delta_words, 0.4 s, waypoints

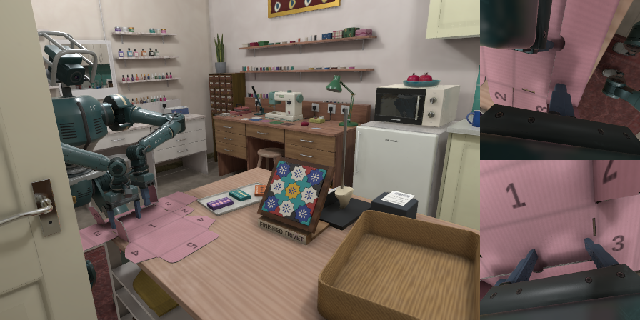R -448 542 1075, 1 100 -1, -64 0 -77, 92. L -401 526 1195, 11 99 -11, -75 16 65, 0. Base. Camera 557, -1 29 96, 100 4 0

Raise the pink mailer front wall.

R left 8 down 19 away 1 ccw 1 tipleft 2 open 1 L left 21 up 21 away 20 tipaway 0 open 1 B501500500
